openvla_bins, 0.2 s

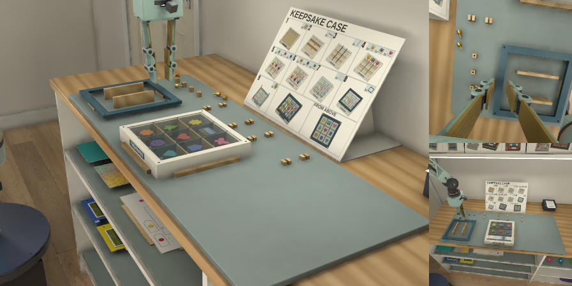R -156 -204 1536, 0 90 43, -88 21 -43, 34. Base. Camera 546, 0 -91 -43

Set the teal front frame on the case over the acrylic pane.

128 139 133 128 128 128 46 128 128 128
